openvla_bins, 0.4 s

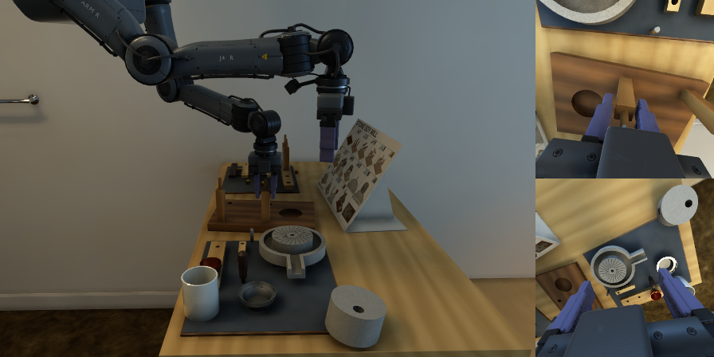R 133 -62 849, 1 95 32, -24 31 -92, 94. L -6 44 1164, 0 95 32, -100 -2 8, 35. Base. Camera 528, -1 -95 -32

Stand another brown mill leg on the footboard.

128 128 128 128 128 128 255 128 80 116 128 128 128 94 128 128 128
